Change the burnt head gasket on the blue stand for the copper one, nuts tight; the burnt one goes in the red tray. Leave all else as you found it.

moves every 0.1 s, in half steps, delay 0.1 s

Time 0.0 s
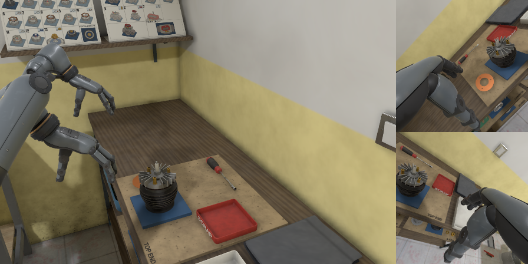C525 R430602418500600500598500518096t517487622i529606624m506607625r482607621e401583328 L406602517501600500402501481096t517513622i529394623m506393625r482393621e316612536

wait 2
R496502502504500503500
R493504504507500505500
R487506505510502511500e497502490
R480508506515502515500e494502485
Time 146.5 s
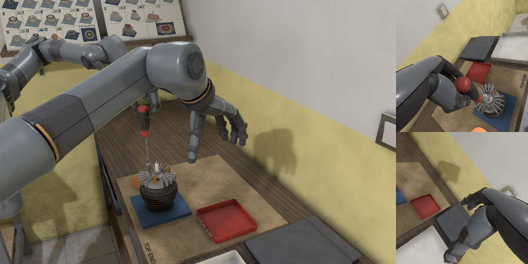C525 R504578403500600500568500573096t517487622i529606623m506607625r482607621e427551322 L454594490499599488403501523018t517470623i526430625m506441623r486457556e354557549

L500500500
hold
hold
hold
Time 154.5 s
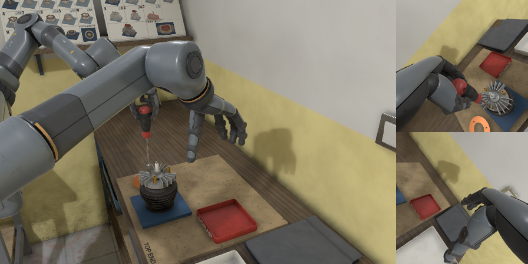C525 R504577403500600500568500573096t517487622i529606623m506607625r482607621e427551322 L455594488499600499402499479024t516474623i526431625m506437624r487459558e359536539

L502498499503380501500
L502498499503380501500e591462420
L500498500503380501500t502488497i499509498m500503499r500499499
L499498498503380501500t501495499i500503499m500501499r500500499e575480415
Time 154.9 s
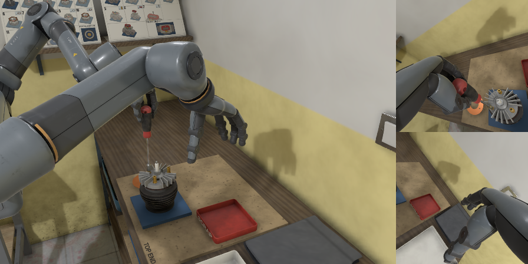C525 R504578403500600500569500573096t517487622i529606623m506607625r482607621e427551322 L455594488500600499455499411024t516474623i526431625m506437624r487458557e377526526

L499498498501386502500t500501500i500499500m500499500r500501500e564486419
L498498496501426502500t500501500i500499500r500501501
L499500498501478502500t500502500i500498500m500498500
L496500502500540500500t500502500i500498500m500497500
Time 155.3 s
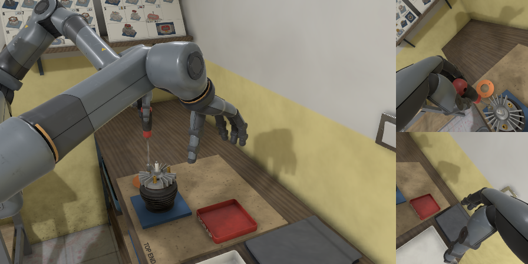C525 R504578403500600500569500573096t517487622i529606623m506607625r482607621e427551322 L455594487501600500529500404027t516476623i526429625m506436624r487458557e389524511

L497500504500590500500t500505500i500495500m500493500r500500501
L496498502500614500500t501505500m500490501r500501505e433504567
L497500499498618501500t501503500i500498500m500493501r500501505
L499502498498620501500r500501506e415526579
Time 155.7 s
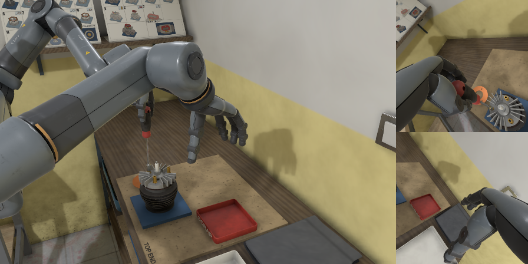C525 R504578403500600500568500573096t517487622i529606623m506607625r482607621e427551322 L455594488500600500476500403037t516480623i526425625m506429624r487459559e381524520

L500502500500620500500m500499500r500500505
L498500501500620500500
L498500501498620501500r500500502e421548555
L499500503497610499500
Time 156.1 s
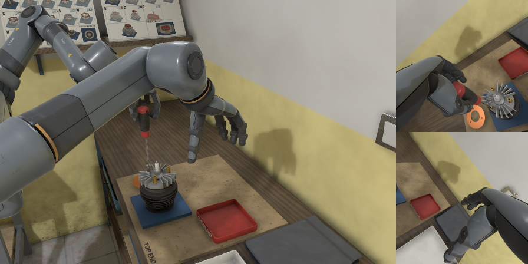C525 R504578403500600500568500573096t517487622i529606623m506607625r482607621e427551322 L455594487499600501409500458040t517481623i526424625m506425625r487459566e363532536

L501500502497598499500
L503500501497590499500
L504498500497588499500e507532517
L502498499498588501500e528554524
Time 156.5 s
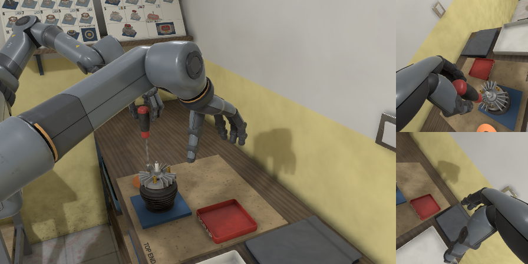C525 R504577403500600500568500573096t517487622i529606623m506607625r482607621e427551322 L455594488500600501405500532040t517481623i526424625m506425625r487460567e355539542

L502500499498596501500e553576524
L501502502498608501500e577582514
L501502502498618501500t500495500i499507499m500506500
L500500500498620501500t500489500m500511500
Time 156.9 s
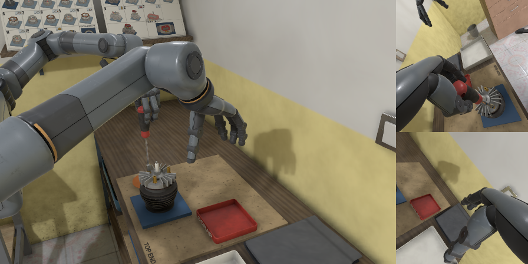C525 R504577403500600500568500573096t517487622i529606623m506607625r482607621e427551322 L455594488500600501450500587040t517481623i526424625m506425625r487460567e365553546

L500500496500594500500i499506500m500505500
L500500496501544502500t500500501i500499500m500505500e540504481
L497500499501484502500t501498499i500504499m500501499
L496500502503428501500t501492497i499507498m500504498r500500497
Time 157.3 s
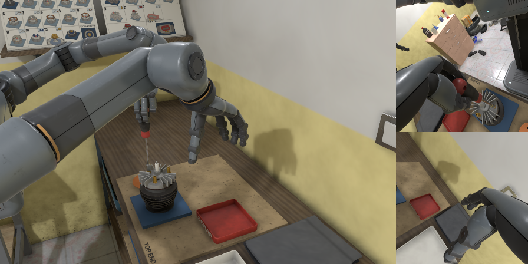C525 R504578403500600500569500573096t517487622i529606623m506607625r482607621e427551322 L455594487501600500512500599028t516475624i526429625m506433625r487460567e380559542

L496500505503394501500t502486496i499509498m500505497
L496500502500384500500r500500497e407458517
L499498498499388498500t502487497i499510498m500504499r500500497e419448504
L501498497499396498500r500500497
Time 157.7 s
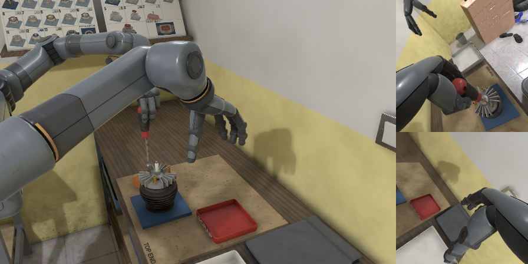C525 R504577404500600500568500573096t517487622i529606623m506607625r482607621e427551322 L455594488499600501447499585024t516474623i526430624m506437623r487460564e365554546

L501498497501400497500t502486497r500500497
L501498497502404499500r500500497
L500500500501404497500
L500500500501398497500r500499498e534474482
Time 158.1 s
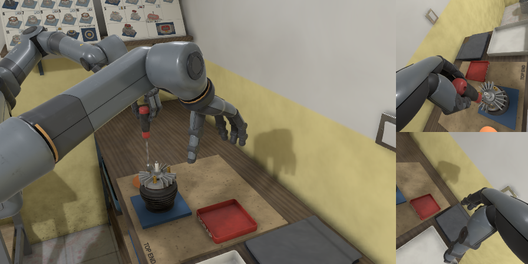C525 R504578403500600500568500573096t517487622i529606623m506607625r482607621e427551322 L455594488499600500404499526023t516474623i526430624m506437623r487460560e357547546

L501498497502390499500
L503498496502382499500e581462457
L504500498502380499500t503486497r500499499e591456441
L502498499503380501500e591452427
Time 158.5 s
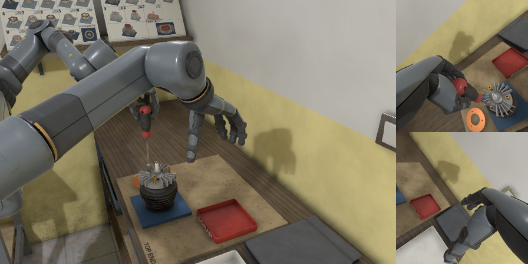C525 R504577403500600500569500573096t517487622i529606623m506607625r482607621e427551322 L455594488500600499414499448023t516473623i526430624m506437623r487459558e368541540

L500498500503378501500e586456419
L500500500503378501500e570438397
L500500500504380503500e548420373
L499498498503402501500e531432382
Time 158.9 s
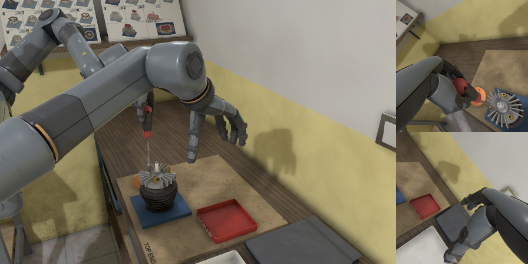C525 R504577403500600500569500573096t517487622i529606623m506607625r482607621e427551322 L455594488500600499487499401023t516473623i526430625m506437623r487458557e385530523

L499498498503448501500
hold
L498498505t503489497i499509498m500502499r500499499
Lt503491498i499508498m500501500
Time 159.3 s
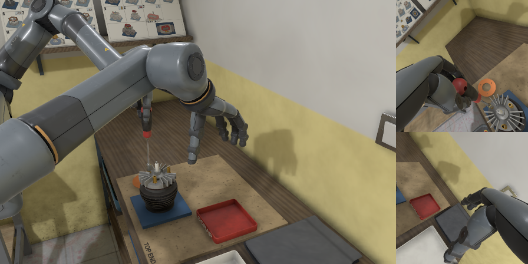C525 R504578403500600500568500573096t517487622i529606623m506607625r482607621e427551322 L455594487500600500532500405023t516473623i526430625m506437623r487458557e389521507

hold
hold
hold
L500496500
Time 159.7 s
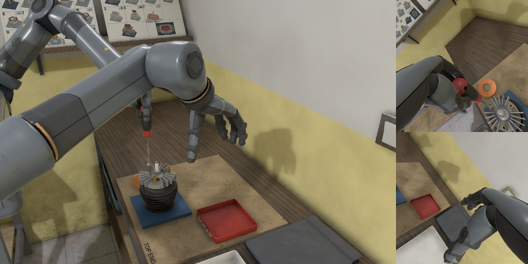C525 R504578403500600500568500573096t517487622i529606623m506607625r482607621e427551322 L455594488500600500531500405024t517474623i526430625m506437623r486457556e388521508

hold
L500498500t502489497i499509498m500503499
Lt502487497i499510498
Lt502489497i499508498
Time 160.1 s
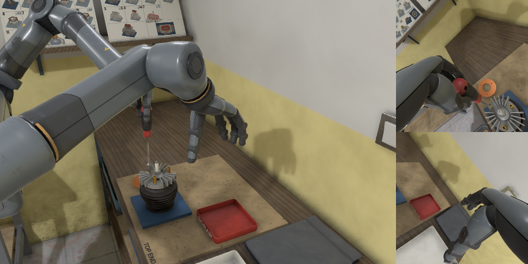C525 R504578403500600500568500573096t517487622i529606623m506607625r482607621e427551322 L455594488500600500531500405024t517474623i526430625m506437623r486457556e389521507

Lt501496499i500503499m500501499e494492492
L498498501499506498500t500501500i500499500m500499500e488484486
L498496501499546498500t500501500i500499500m500498500e468478503
L498498501500590500500t500502500i500498500m500498500
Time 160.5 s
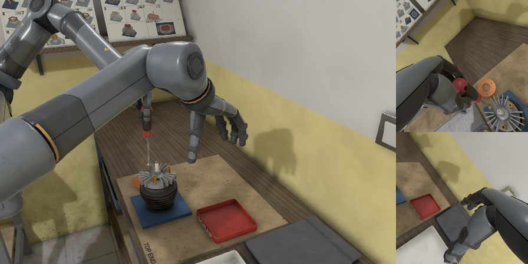C525 R504578403500600500568500573096t517487622i529606623m506607625r482607621e427551322 L455594487500600500530500404025t517475623i526429625m506437623r486457556e387520506

L498498501500612500500t500502500i500498500m500497500
L498500501500618500500t500505500i500495500m500493500r500501501
L499502503500620500500t500505500m500491501r500501505
L499502503498620501500i500498500r500503506
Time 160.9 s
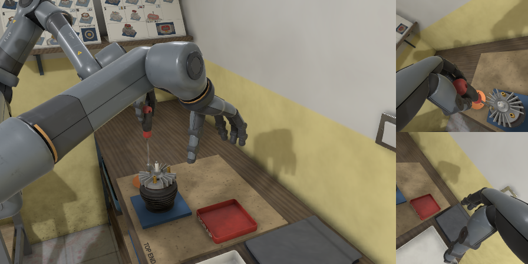C525 R504577403500600500568500573096t517487622i529606623m506607625r482607621e427551322 L455593487500600500455500411032t517478623i526426625m506432623r486457556e374519519

L500502500498620501500i500501500r500502507e416552580
L500500500497618499500i500502500r500501505
L498500501497608499500m500499500r500500504e444542543
L498500501497594499500
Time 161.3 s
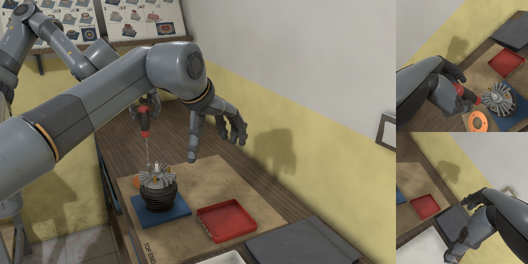C525 R504578403500600500568500573096t517487622i529606623m506607625r482607621e427551322 L455593487500600501402500480040t517481623i526424625m506426624r487460564e358530536

L503502501498590501500
L504500500498588501500e512550527
L502500499498588501500e531570533
L501502502498594501500e550580530
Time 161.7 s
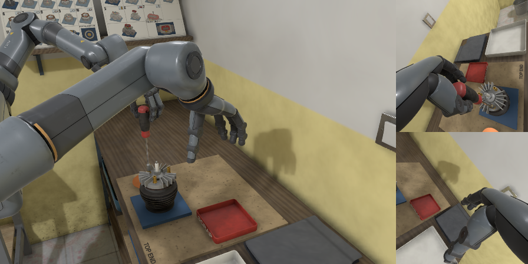C525 R504578403500600500568500573096t517487622i529606623m506607625r482607621e427551322 L455593487500600501412500547040t517481623i526425625m506425624r487460566e355538541

L499500503498606501500
L498500501499614503500t500495500i500505500m500505500
L501500497499618503500t500490500i499511500m500510500
L502500495499598503500t500498500i500501500m500501500
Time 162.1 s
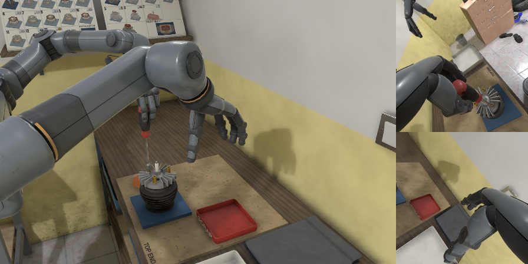C525 R504577404500600500568500573096t517487622i529606623m506607625r482607621e427551322 L455593488501600501468499595038t517480623i526426625m506426624r487460566e369551545

L500500496499552503500t501493499i500503499m500502499r500500499
L497502499501492502500t501488497i500505498m500503498r500500497
L495500503500432500500t501485496i499507498m500506498e440478520
L495498503500396500500t501487497i499509498m500505499r500500497
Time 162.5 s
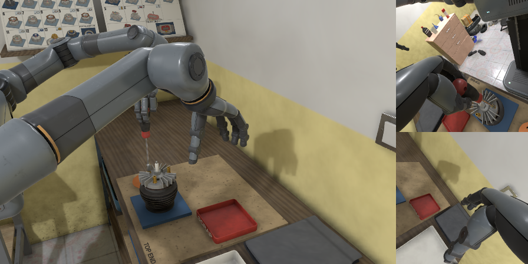C525 R504578403500600500569500573096t517487622i529606623m506607625r482607621e427551322 L456594487500600500506500600027t517474623i526429625m506432623r487460565e379556542

L496498502500388500500i499511498r500500497
L499498498500392500500m500503500r500500497e421448501
L501500497500400500500t503488498i499512498r500500497e435430484
L501500497501406497500t503487497r500500497
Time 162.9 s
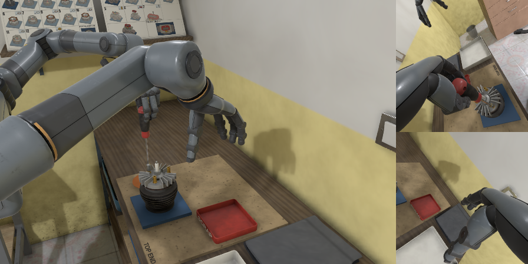C525 R503577404500600500568500573096t517487622i529606623m506607625r482607621e427551322 L455594488499600500434499576024t515473623i526429625m506435623r487460561e361547545

L499500498502408499500e475462484
L500500500500408500500m500502499r500499498
L500500500502406499500
L502500499502396499500
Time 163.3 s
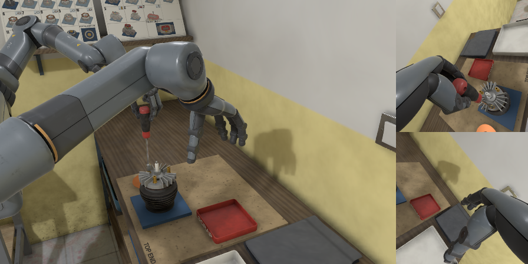C525 R504577403500600500568500573096t517487622i529606623m506607625r482607621e427551322 L455593488499600500401499517024t516473623i526430625m506436623r487459558e355538542

L502500499502386499500t504486496r500499499e564458458
L501500497502380499500
L501500497502380499500e588452427
L502500499503380501500
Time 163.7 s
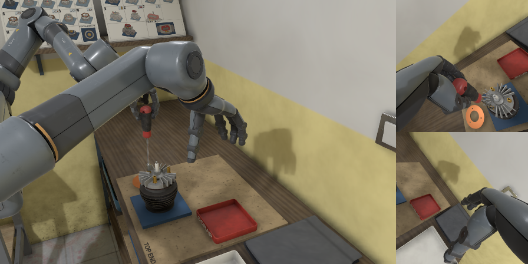C525 R504577403500600500568500573096t517487622i529606623m506607625r482607621e427551322 L455593488500600499421499439023t516473623i526429625m506436623r487458557e367530533

L501498502503380501500t502489498i499510498r500499500
L500500500503380501500t501496499i500504499m500501500r500499500e577482414
L499500498503384501500t500501500i500499500m500499500r500501500e564484416
L498498496501426502500r500501500
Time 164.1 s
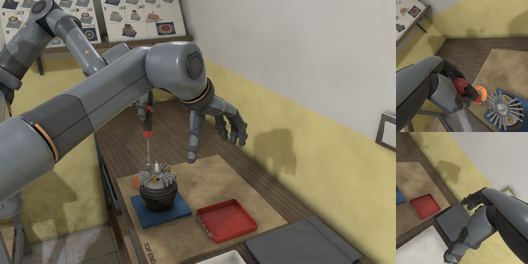C525 R504578403500600500569500573096t517487622i529606623m506607625r482607621e427551322 L455594488501600499498499400024t516473623i526429625m506436623r486457557e384524517

L499498498501478502500t500501500i500498500m500498500
L499500503501540502500t500502500i500498500m500497500
L497500504499590503500t501505500i500495500m500493500r500500501
L496500502498614501500t501506500i500496500m500491501r500501505e432502568
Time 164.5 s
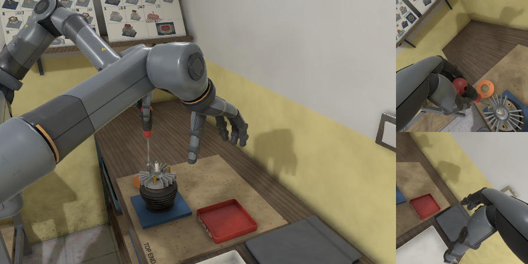C525 R504578403500600500568500573096t517487622i529606623m506607625r482607621e427551322 L456593487500600501518500402028t516475623i526427625m506434623r487458557e387523512

L498500501499618498500i500499499r500501505
L497500499500620500500m500497501r500501506
L499500498498620501500i500501500m500499501r500501505e412540578
L500502500498620501500
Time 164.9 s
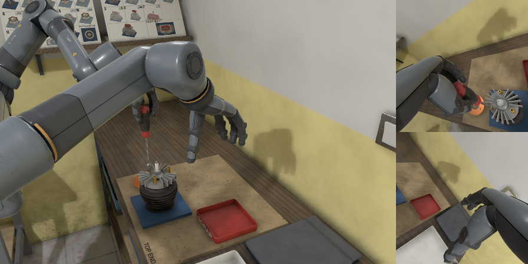C525 R504577403500600500568500573096t517487622i529606623m506607625r482607621e427551322 L455593487500600500437500423039t517481623i526424624m506425624r487459562e372526528

L499502503498620501500r500500502e421546555
L499500503497608499500r500500501
L500498500497596499500r500500501
L503498501497590499500
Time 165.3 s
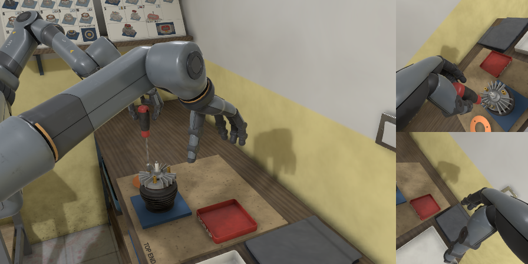C525 R504577403500600500568500573096t517487622i529606623m506607625r482607621e427551322 L455594487499600501400499498040t517481623i526424625m506425625r487460566e357535540

L504498500497590499500e505534518
L502500499498588501500e528556524
L500502500498596501500e554580526
L501502502498608501500e575582515
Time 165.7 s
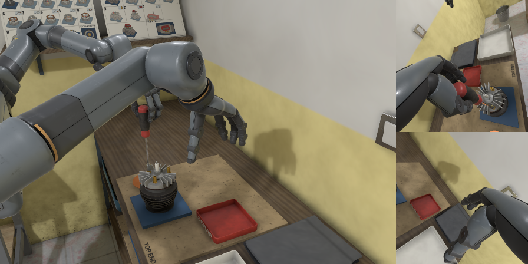C525 R504578403500600500568500573096t517487622i529606623m506607625r482607621e427551322 L455593487500600501421500561040t517481623i526424625m506425625r487460567e357544544

L501500502498618501500t500495501i499506500m500506500
L502500499498620501500t500490501i499511500m500511500
L500500496498594501500t500497500i500502500m500501500
L500500496501546502500t501492498i500504499m500503499r500500498
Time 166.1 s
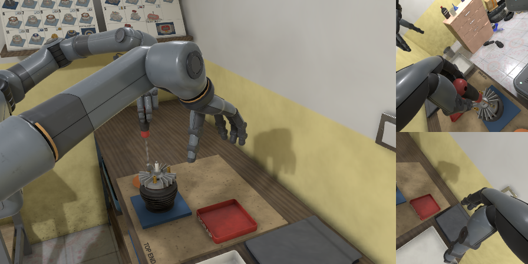C525 R504577403500600500568500573096t517487622i529606623m506607625r482607621e427551322 L455593488501600500492500600030t517477624i526430625m506430625r487460567e375558544

L497500499503484501500t501487497i500506498m500503498r500500497e490490503
L496500502503426501500t501486497i499509498m500506498r500500497
L496498505500394500500t501486497i499511498m500506499r500500497e409462525
L495498503500386500500t503487497m500504499r500500497
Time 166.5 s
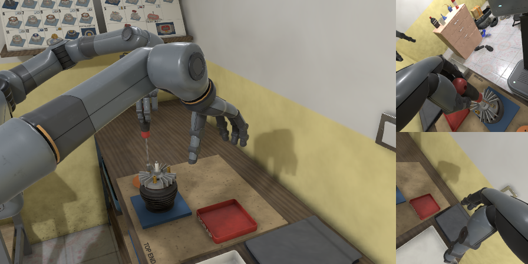C525 R504578403500600500569500573096t517487622i529606623m506607625r482607621e427551322 L456594487500600501487499599025t516473623i526429625m506435623r487460564e375558544

L497500499500386500500t503486497i499513497m500504499r500500497e417452505
L503500496499394498500r500500497
L503500496499402498500r500500497
L499500498502402499500
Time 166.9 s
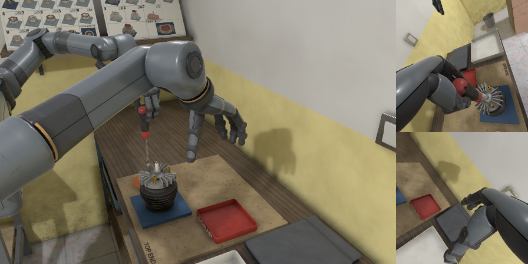C525 R504577403500600500568500573096t517487622i529606623m506607625r482607621e427551322 L455593488499600500419499559023t515473623i526430625m506437623r487460560e358548546

L500500500502402499500
L502500499501398497500t504485496r500499499e534474482
L501500497501390497500
L501500497502382499500
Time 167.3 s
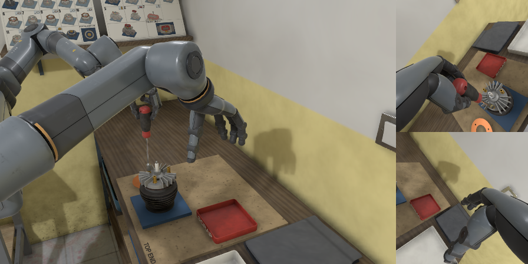C525 R504577403500600500568500573096t517487622i529606623m506607625r482607621e427551322 L455593488499600500401499490023t515473623i526430625m506437623r487460558e360544544

L503500496502378499500r500499499e591454441
L504500498502378499500e590448426
L500500500503380501500e583454418
L500500500503378501500e569440398
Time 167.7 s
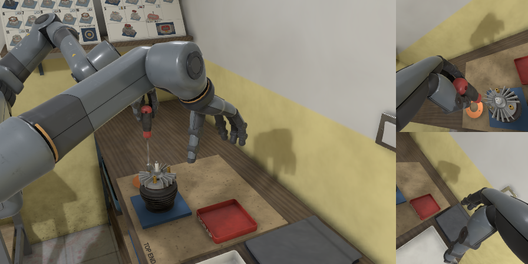C525 R504577403500600500569500573096t517487622i529606623m506607625r482607621e427551322 L455593487500600499445499417023t516473623i526430625m506438623r487458557e377535532

L500500500503378501500e549420370
L500498500503400501500e531432382
L499498498503448501500
L500498500502486499500
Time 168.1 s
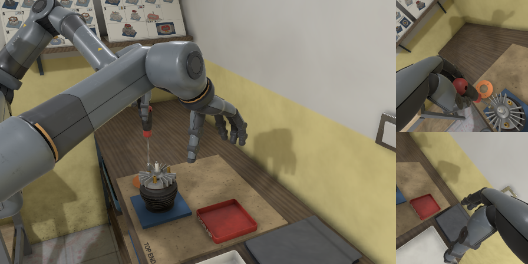C525 R504578403500600500568500573096t517487622i529606623m506607625r482607621e427551322 L455593487500600499525499403023t516473623i526430625m506438623r487458557e388521509

L498498505
hold
Lt503492499i499507499m500501500e498496492
Lt500499500i500501500m500501500
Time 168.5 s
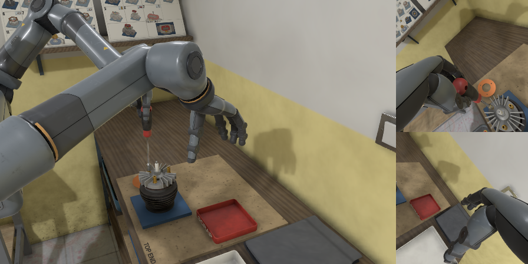C525 R504577404500600500568500573096t517487622i529606623m506607625r482607621e427551322 L455593488500600500531500405023t516473623i526430625m506438623r487458557e388521507

L502498499500524500500t500501500i500499500m500499500e482482491
L501500502500568500500t500501500i500499500m500498500
L497500504500604500500t500502500i500498500m500497500
L496500505500618500500t500502500i500498500m500497500
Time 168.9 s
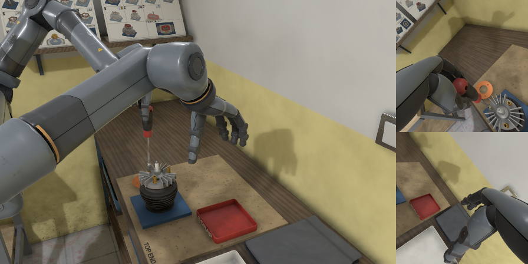C525 R504578403500600500568500573096t517487622i529606623m506607625r482607621e427551322 L455593487500600500508500400027t516475624i526428625m506436623r487458557e384518508

L497500504500620500500t500507499i501495499m500491500r500501503
L500502500498618501500t500506500i500497500m500491501r500501505
L502502499498618501500t501504500i500499500r500501507e417546582
L500500500497620499500i500501500r500501506
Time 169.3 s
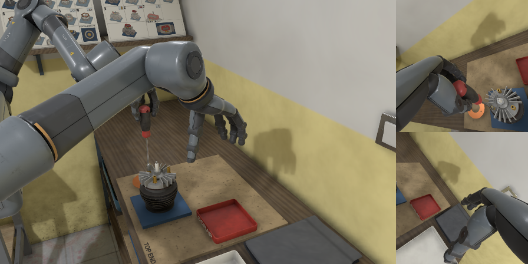C525 R504577403500600500568500573096t517487622i529606623m506607625r482607621e427551322 L455593488499600500428500431038t516481623i526424625m506428623r487459559e368523527

L498500501497614499500r500500504e433548553
L499500503497602499500r500500503
L501500502497592499500
L503500501498588501500e501538524
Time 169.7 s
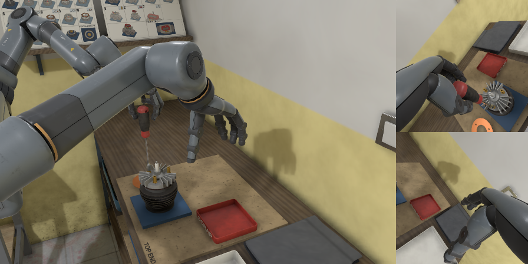C525 R504577403500600500568500573096t517487622i529606623m506607625r482607621e427551322 L454593488500600501400500508040t517482624i526425625m506426624r487460566e354532538

L504500498500588500500e522556529
L502502499498590501500e542574532
L499502503498600501500e562578524
L499500503498610501500t500498500i500503500m500501501
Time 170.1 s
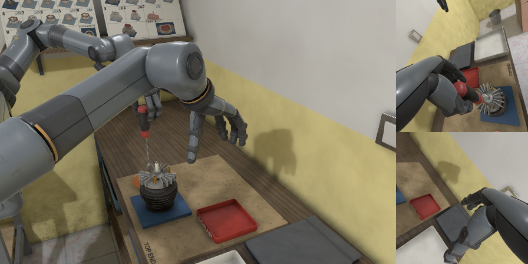C525 R504578403500600500568500573096t517487622i529606623m506607625r482607621e427551322 L455593487500600501426500567040t517482624i526425625m506426624r487460567e358544544

L500500500499616503500t500492500i499509500m500507501
L501500497499614503500t500497500i500503500m500502500
L500500496499576503500t500493499i500503499m500503499r500500499e568518475
L500500496501522502500t501488498i500505499m500505498r500500497
